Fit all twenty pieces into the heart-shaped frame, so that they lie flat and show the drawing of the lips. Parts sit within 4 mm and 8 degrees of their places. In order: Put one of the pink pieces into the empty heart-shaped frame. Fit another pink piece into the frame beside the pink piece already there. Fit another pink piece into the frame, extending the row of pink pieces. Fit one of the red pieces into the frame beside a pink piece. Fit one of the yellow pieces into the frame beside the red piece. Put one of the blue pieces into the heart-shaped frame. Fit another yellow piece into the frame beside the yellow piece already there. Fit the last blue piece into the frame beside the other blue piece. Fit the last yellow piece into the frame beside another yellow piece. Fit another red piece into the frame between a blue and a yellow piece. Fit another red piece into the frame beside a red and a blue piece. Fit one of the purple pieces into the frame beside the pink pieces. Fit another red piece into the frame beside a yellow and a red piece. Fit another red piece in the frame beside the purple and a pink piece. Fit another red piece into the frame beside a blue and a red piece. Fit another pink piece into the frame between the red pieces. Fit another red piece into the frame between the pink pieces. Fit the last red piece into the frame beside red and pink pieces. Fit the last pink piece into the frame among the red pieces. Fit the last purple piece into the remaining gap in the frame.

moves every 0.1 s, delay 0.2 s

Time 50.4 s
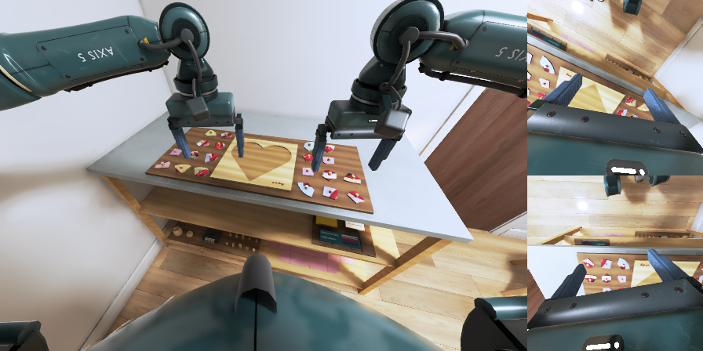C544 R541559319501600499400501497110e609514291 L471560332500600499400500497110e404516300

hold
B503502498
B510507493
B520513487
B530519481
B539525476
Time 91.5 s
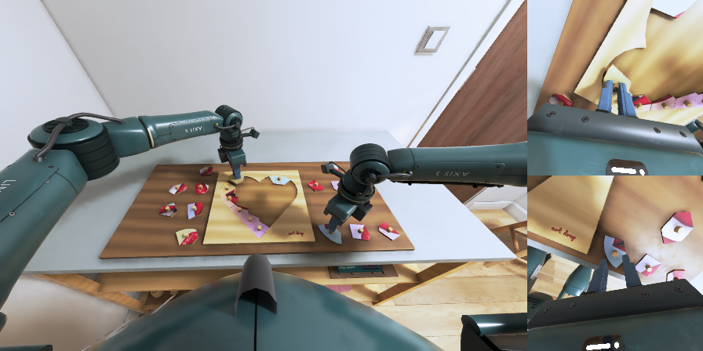C544 R549607314500600499576500565026e616532288 L474610364500600500542500409011e425540310

hold
R500508500 L500505501
R499515500501500500500 L500510501
R500517500 L500511501
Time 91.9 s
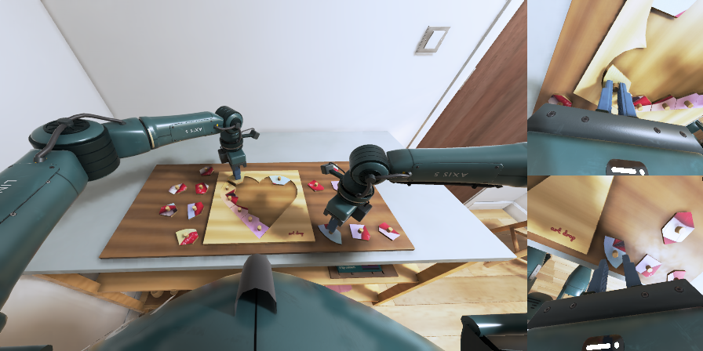C544 R549607314500600499576500565026e616532288 L475610364500600500542500409011e425540310

R500514500 L499509501
R500511500 L498506501
R500509501 L497503501
R500506500 L497502501
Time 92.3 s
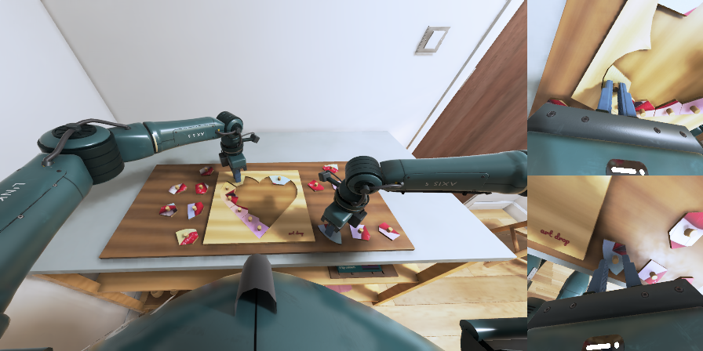C544 R549615314501600500576500565026e615536289 L474614365500600500542500409011e426543310

R500503500 L499502500
hold
hold
hold
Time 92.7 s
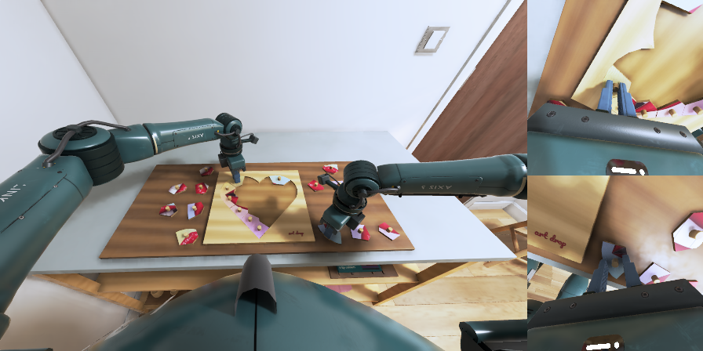C544 R549616314500600500576500565026e615536289 L474615365500600500542500409011e425543310

R500500500500500500473 L499501500500500500516
hold
L500500500
hold
hold
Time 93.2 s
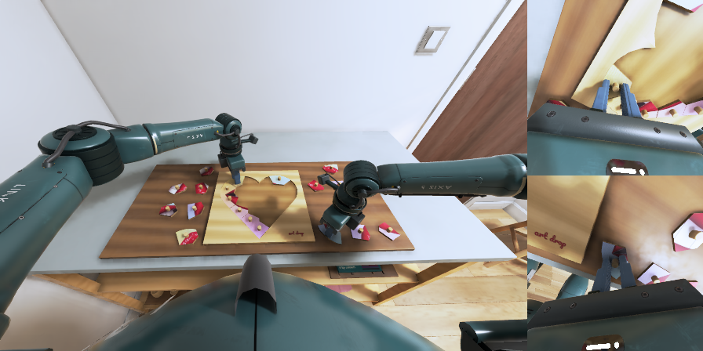C544 R549616314501600500576500565012e615536289 L473615365500600500542500409026e425543310

hold
R500493500 L500492500
R500481500 L500478500
R498475503500494500500 L498471496500502500500
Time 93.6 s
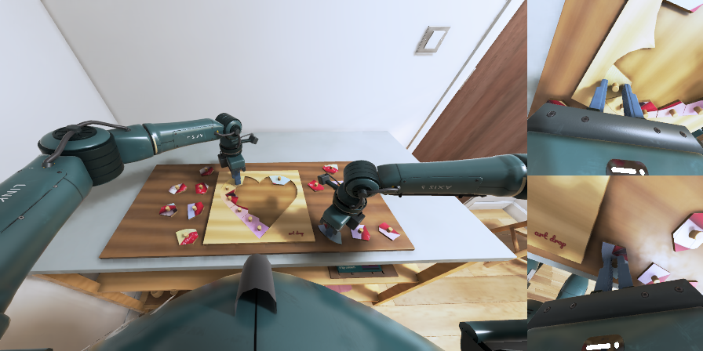C544 R549615314500600500576500565010e615536289 L473614365500600500541500409027e425543310

R495478508500483500500 L494476489500506500500
R491485515500471500500e490490510 L489484481500510500500
R487492521500461499500e485491516 L484490473500513500500
R484496524500457499500e481495519 L481495468500515500500
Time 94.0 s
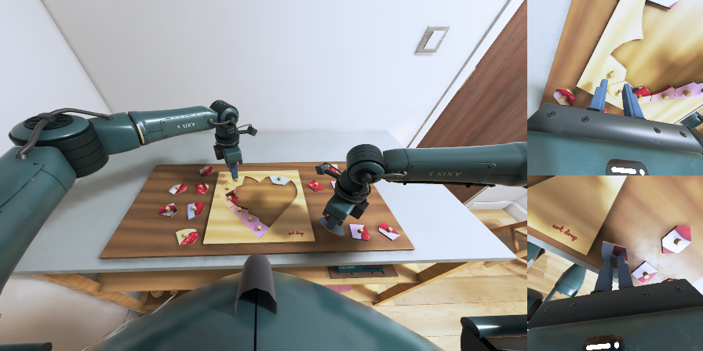C544 R547606317500600500558500581010e614532290 L471604360500600500534500406027e418537309

R482499527500455500500e480498519 L480499465500516500500
R482500529500454501500e479499518 L479500462499516500500
R482500529500454501500 L479501462499515500500
R482500529501453500500 L478501462499516500500
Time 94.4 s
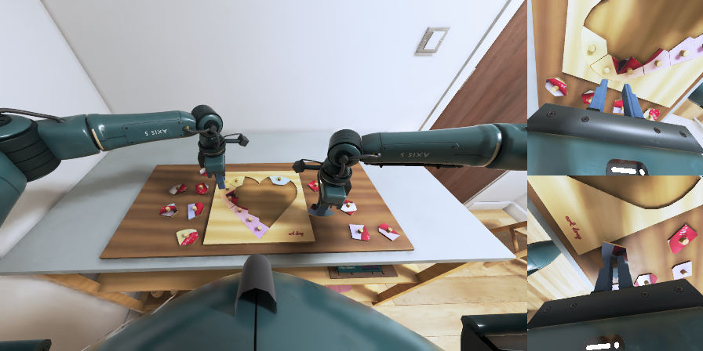C544 R540606327501600499505500600010e607531297 L464603347500600501514500401027e407535304

R482500529501454500500 L478501462499516500500
R482500529501454500500 L479500462500516500500e473495477
R482500529500454500500 L479500462500515501500
R484500527500454500500 L480501465499515501500
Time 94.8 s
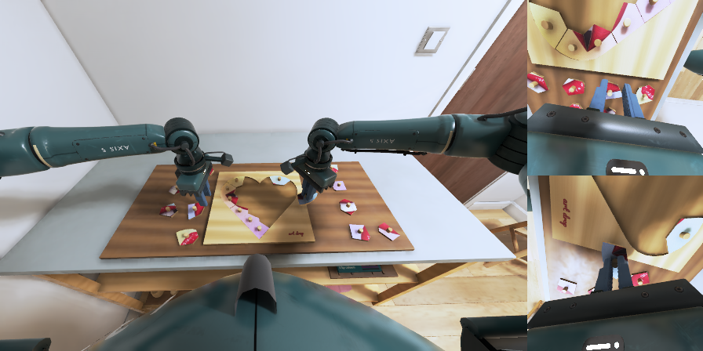C544 R532606341500600500434500575010e595532306 L453603329501600500487500401027e389534292

R486501524501454500500 L482502469499515500500
R488501520501457500500 L486502474499515500500
R491503514501463499500 L489504480499513500500
R494505509500474499500 L493506487499509500500
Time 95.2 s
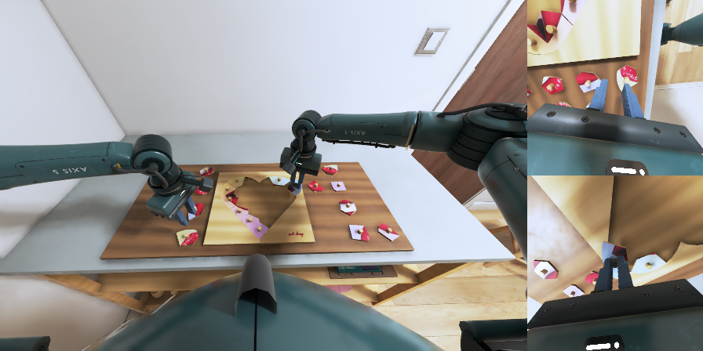C544 R525607352500600499402500517010e585535311 L446604315500600500465500406027e380534282

R497506505500486500500 L496506493500504500500
R499505502500494500500 L498506498
R500505501 L500506500
R500505500 L501506500
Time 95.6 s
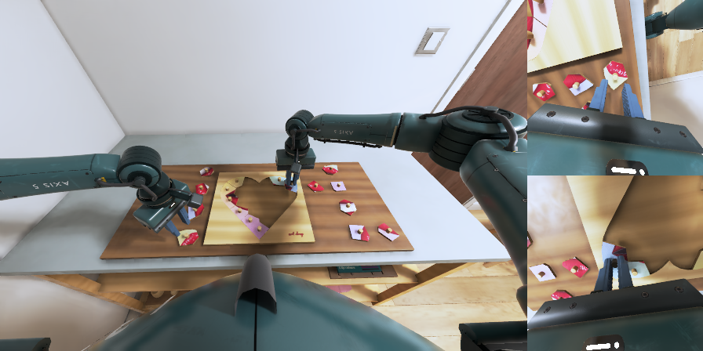C544 R523609354501600499400501492010e582536312 L444606311500600500457500410027e378535279

R500504500 L500504500
L500502500
hold
hold
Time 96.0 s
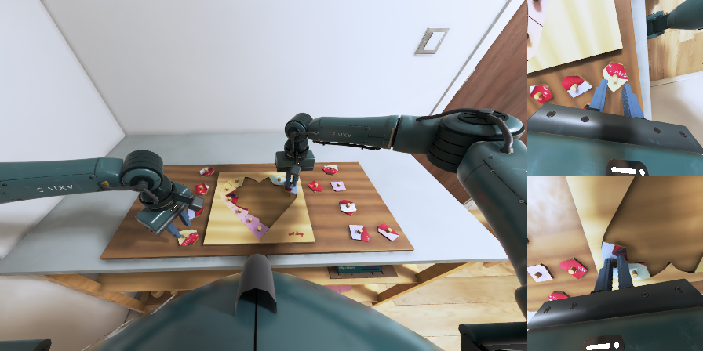C544 R523610355501600499400501491010e581537312 L444608311500600500457500410027e378536279

hold
R501506500500500501500 L500507500500501501500
R501511499 L500514500
R501511500 L500516500
R500508500 L500515500
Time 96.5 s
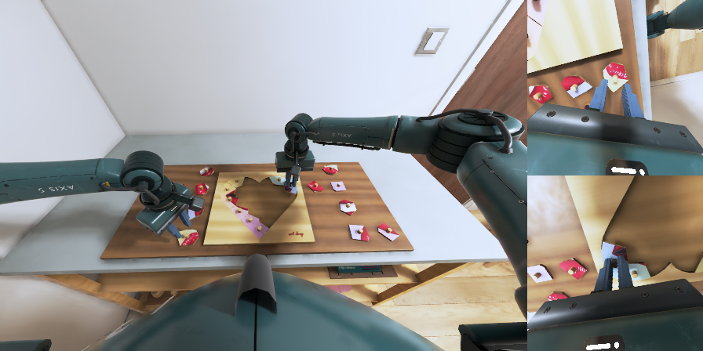C544 R523611355501600499400501491010e582538312 L444609311500600500457500410027e378537280

R501506501 L500512500
R503504502 L500509500
R503502502 L501505500
R501501501 L500503500
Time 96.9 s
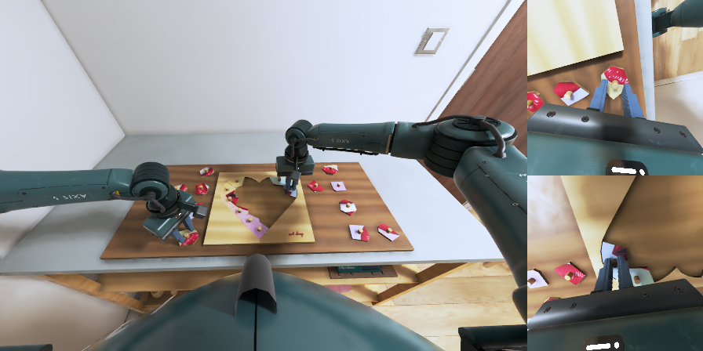C544 R524615355500600499400500491010e582540312 L444616311499600500457499410027e379540281

hold
hold
hold
R500500500500500500516 L500500500499500500473
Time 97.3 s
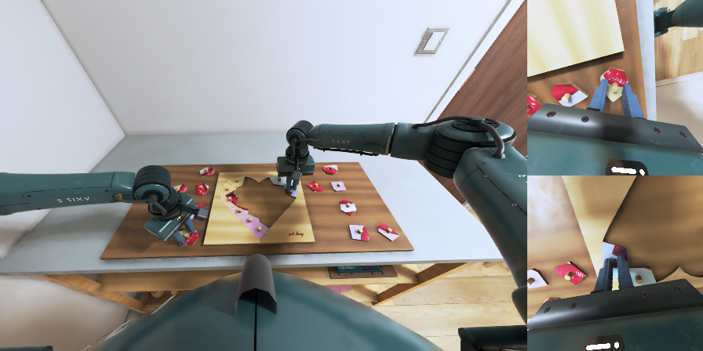C544 R524616355500600499400500491010e582540312 L444617311499600500457500410027e379540281

hold
hold
hold
hold
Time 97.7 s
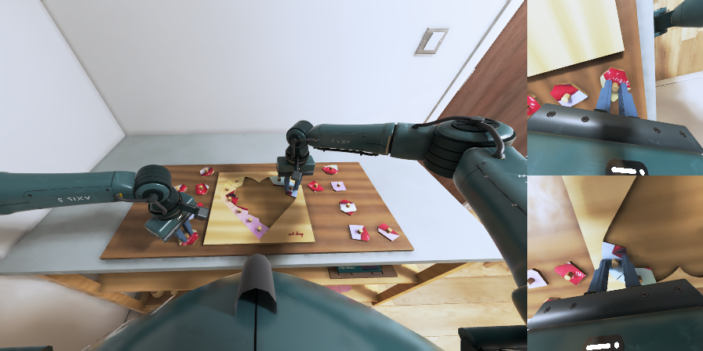C544 R524616355500600499400500491027e582540312 L444617311499600499457499410012e380540281

hold
R500493500 L500493500
R500479500 L500481500
R504471502500503500500 L504476505500502500500
R510475506500507500500e504492500 L510479512500505500500e508488511
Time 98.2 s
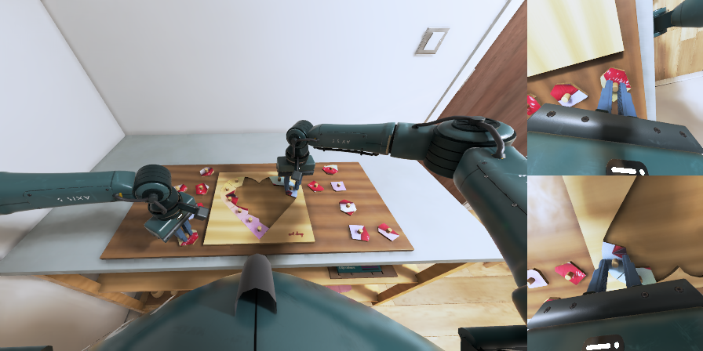C544 R524615355500600499400500491026e582540312 L444616311499600499457499410011e379540281

R519484512500511500500 L518486522500509500500
R527492517500515500500 L525492531500512500500
R531496521500517500500 L531496536501514500500
R534498523500517500500 L534498540501514500500
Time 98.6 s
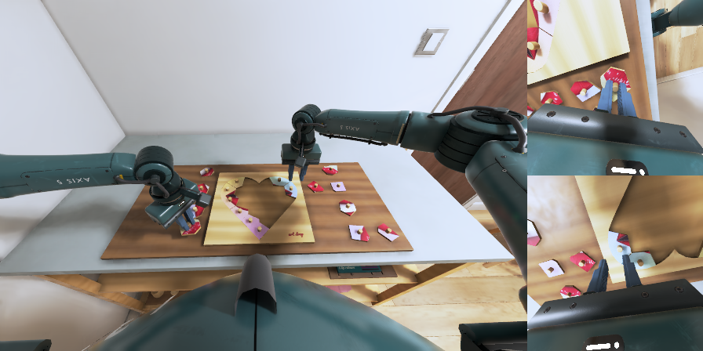C544 R530605359500600500400500504026e586536310 L449608318500600499448499415011e386536289

R536500523500517500500 L535499542500514500500
R536501523500518500500 L535500542500514500500
R537500524500518500500e500497500 L536500543501514499500e525502515
R536500523500517500500 L535500542501514499500e545502522
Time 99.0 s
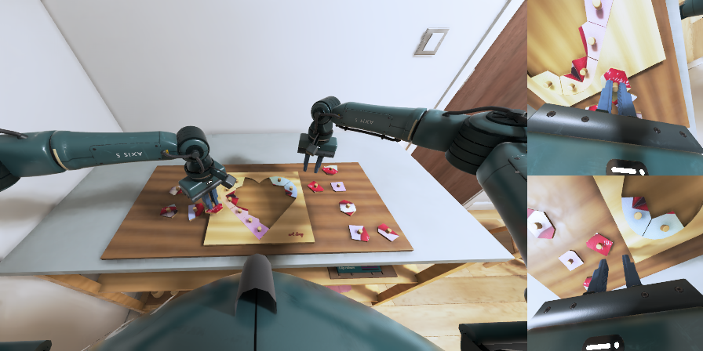C544 R545604369500600499405500530026e589537309 L464607336499600499431499428011e403537302

R534499523501517499500 L534500541500514501500
R531501520500518499500 L531500537500514501500
R525503516500516500500 L524502529501513500500
R518504512500513500500 L517504522501511499500
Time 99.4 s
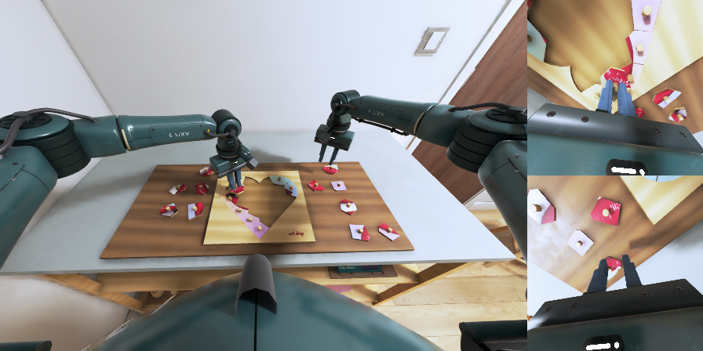C544 R560603379500600499416501554026e586536310 L479606353499600499417499444011e423537310

R512505507500510500500 L511505515501507500500
R506506504 L506506508501504500500
R503506502501502499500 L502506503
R500506501 L500505501
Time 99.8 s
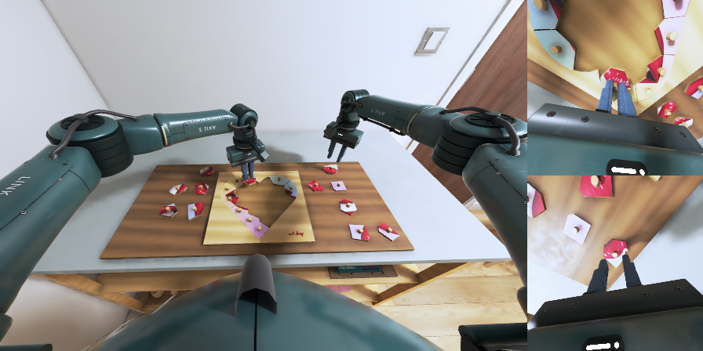C544 R567604383500600499426500568026e584538311 L486607362500600499411500455011e432539312

R500506500 L500504501
R500504500 L500504500
R500502500
R500501500 L499501500
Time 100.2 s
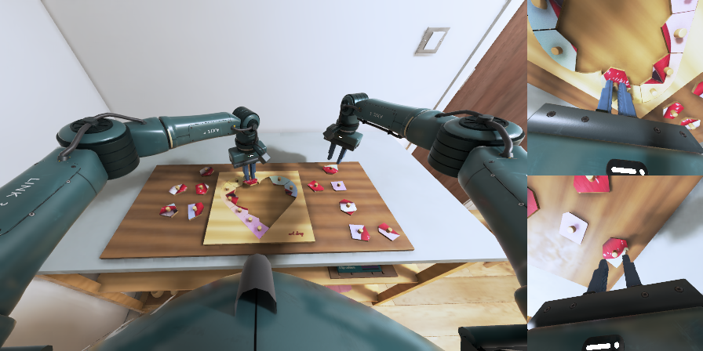C544 R568607383501600500428501569026e583540311 L486610363500600500410500457011e433541312

hold
hold
hold
R500506499 L500505500
R500513499499500501500 L500510499499501500500
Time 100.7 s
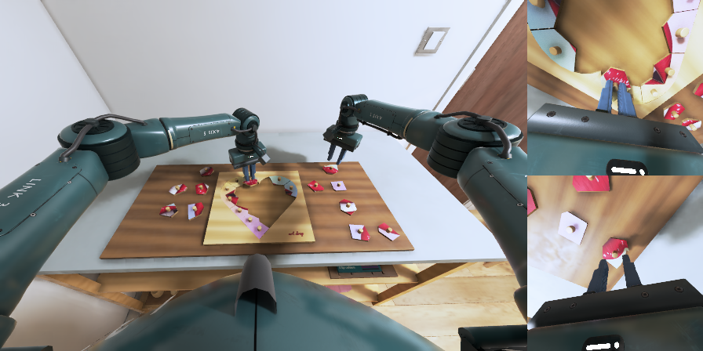C544 R568608383501600500428501569026e583540311 L486610363500600500410500457011e433541312

R500516500 L500511499
R499515501500500500500 L500509501
R500512500 L499505502
R501509500 L499503503
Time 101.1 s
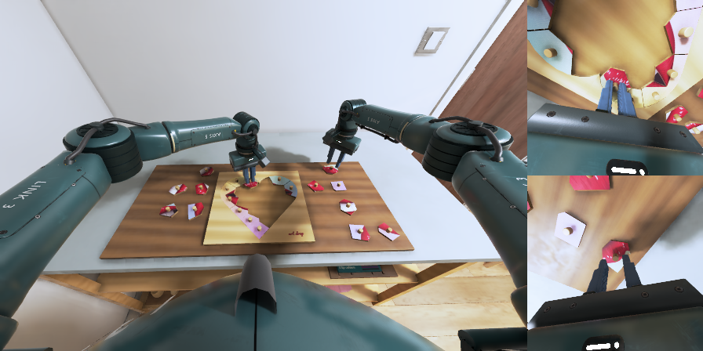C544 R568613383500600499428501569026e581543312 L486614362500600499410499457011e434543312

R500506500 L499502503
R500503500 L500502501
R500501500
hold
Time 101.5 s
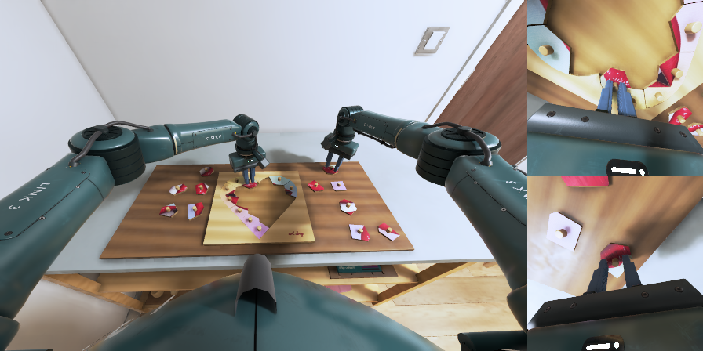C544 R568616383500600499428501569026e581545312 L485615364500600499410500457011e434544312

hold
R500500500500500500473 L500500500500500500516
hold
hold
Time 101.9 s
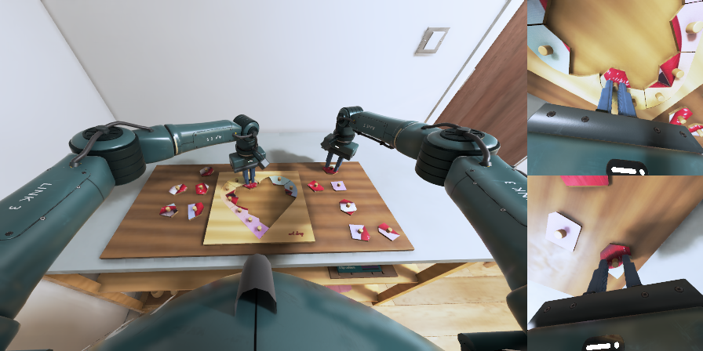C544 R568617383500600499428501569026e581545312 L486616363500600499410500457011e435544312

hold
hold
hold
R500498500 L500498500
R500487500 L500486500
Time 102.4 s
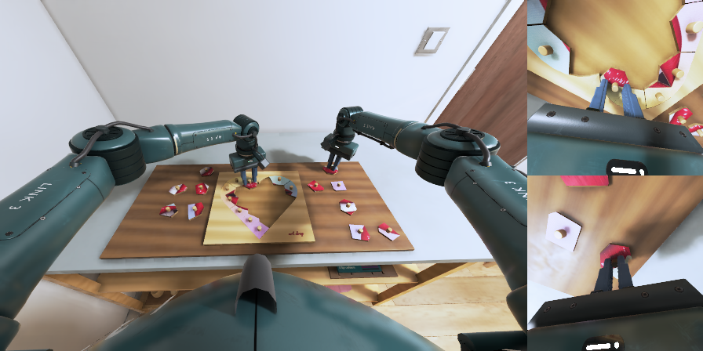C544 R568617383500600499428501569010e581545312 L486616363500600499410500457027e434544312

R498476499 L498473499
R489475496500497500500 L490471495500498500500
R478481493500494500500 L479478490500497500500
R465489488500492500500 L467488485500496500500
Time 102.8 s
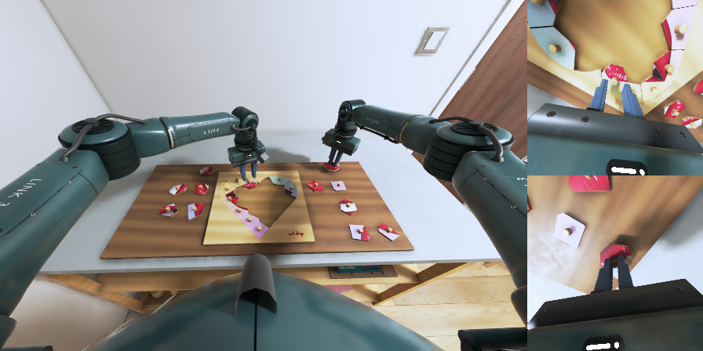C544 R566609383500600500426500568010e583540311 L484607363500600499410500456027e431539312

R456494484500490500500 L457494481500495500500
R450497482500489500500 L451497478500494500500
R445499481500489500500 L447499476499494500500
R443500481500489500500 L446500475499495500500
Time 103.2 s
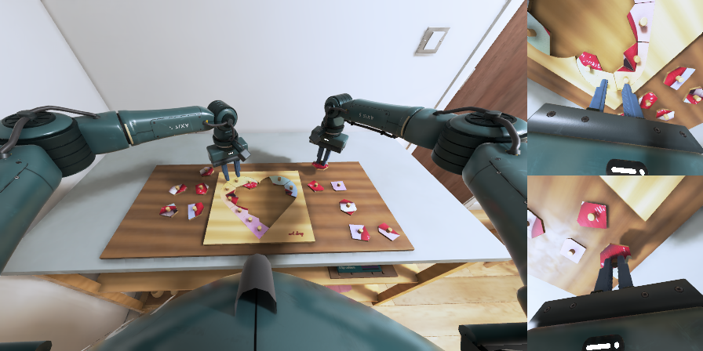C544 R548606376501600500418501557010e583537311 L467603355500600500413500450027e411536306

R444500481499489501500e478496507 L447500475500495500500
R445500481499489501500 L447500475500494500500
R445500481500489500500 L447501476499494500500
R449501482500489500500 L451502478499495500500
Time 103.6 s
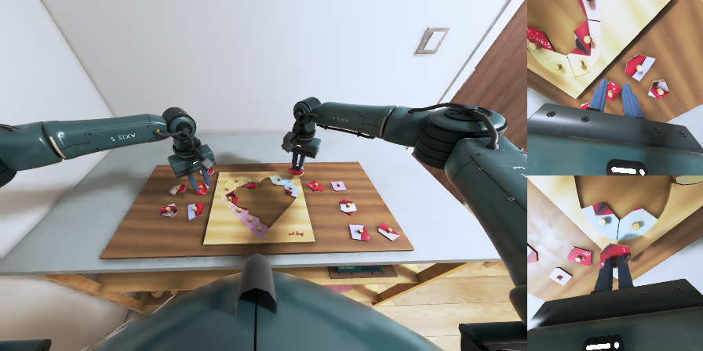C544 R524606368500600499409501542010e573536314 L444603344500600500418500443027e390535293

R457501485500489500500 L459502481499495501500
R468503489500490501500 L469503485500495501500e482498476
R478504492500493501500 L478504490500496500500
R487505495500496500500 L487506494
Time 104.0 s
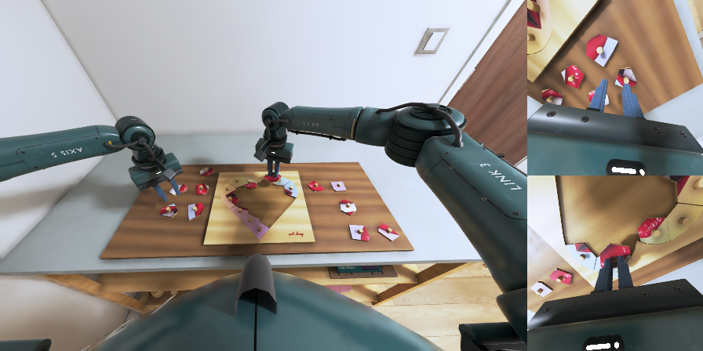C544 R507606362501600499404501528010e564537316 L427604336500600499422500437027e380536282

R493506498500498500500 L494507497
R498506500500499500500 L498507499
R500505500 L500506500
R500504500 L500505500
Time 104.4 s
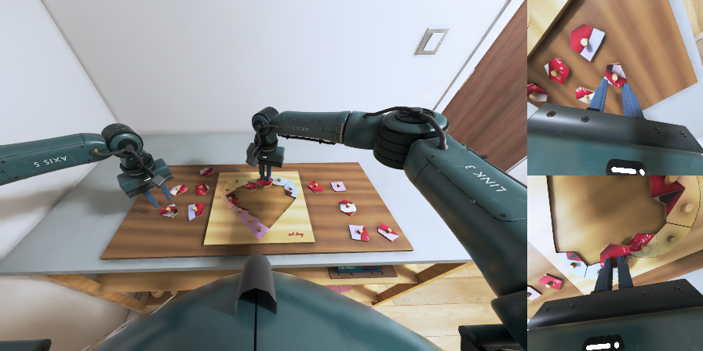C544 R501609360500600499403501523010e560538316 L422607333500600500424500435027e376536276

R500503500 L500503501
R500502500
L500501500
hold
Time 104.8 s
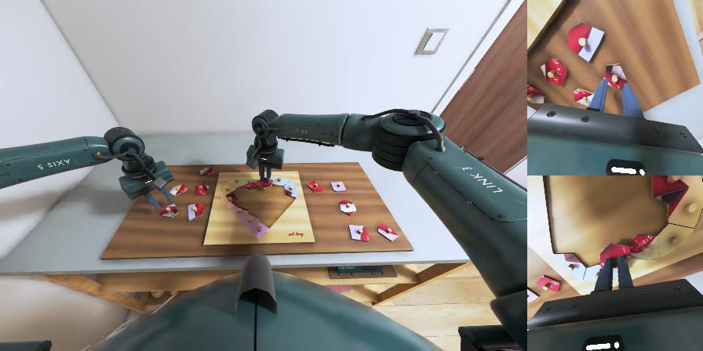C544 R501611360500600499403501523010e559539316 L422609333500600499424500435027e376537277

hold
R500505500 L500506500
R501510500 L501513500
R501511500 L501516500
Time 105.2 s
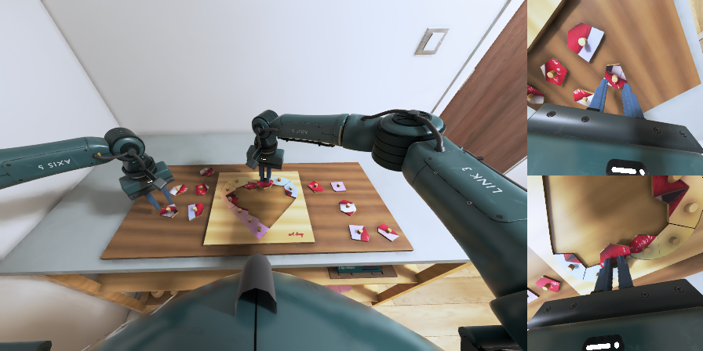C544 R501611360500600500403501523010e559539316 L422609333500600500424500435027e376537277

R500508500501499500500 L500514500
R499505502 L500512500
R499503503500500500500 L500509500
R500502503 L500505500
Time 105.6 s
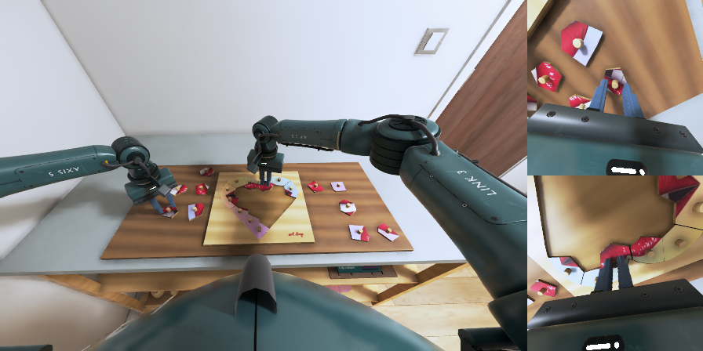C544 R501615361501600500402500522010e559542316 L422616333500600499424500435027e377540278

R500502501 L500503500
L500502500
hold
hold
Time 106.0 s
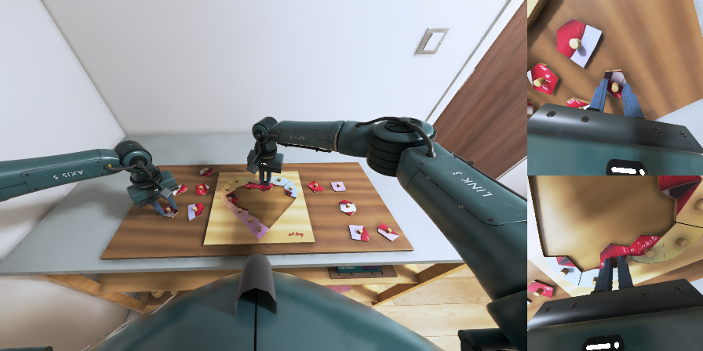C544 R501616361500600500403501522010e558542316 L422618333500600500424500435027e377540278

hold
R501500500500500500516 L500500500500499500473
hold
R500500500
hold
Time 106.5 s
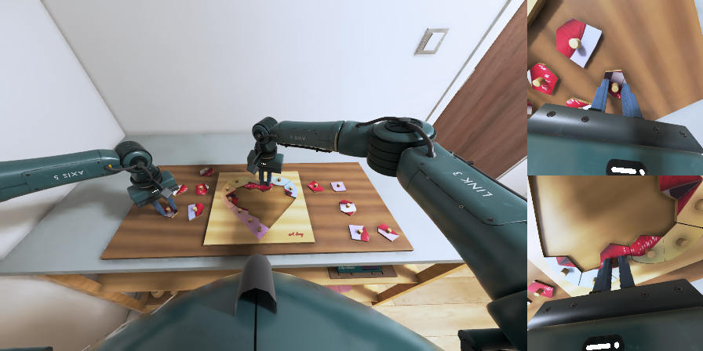C544 R502616361501600500403501522023e558542316 L422618333500600499424500435015e377540278

hold
hold
R500492500 L500493500
R500479500 L500481500
R505472500 L506475501500502500500
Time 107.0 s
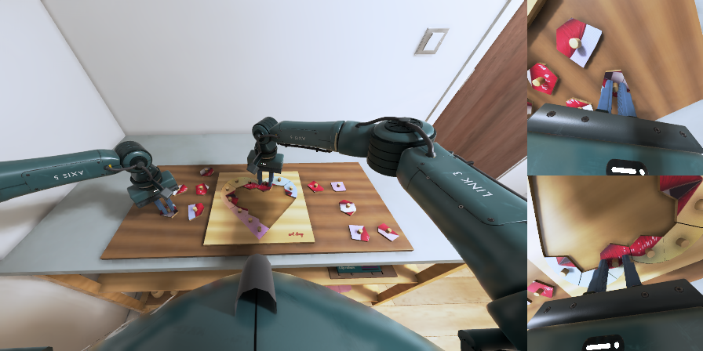C544 R501616361501600500403501522026e558542316 L422618333500600499424500435011e377540278

R513475500500501500500 L518478504500505500500
R524484500 L533485507500507500500
R534491500500502500500 L546491510500509501500
R541496500500502500500 L554496513500510500500
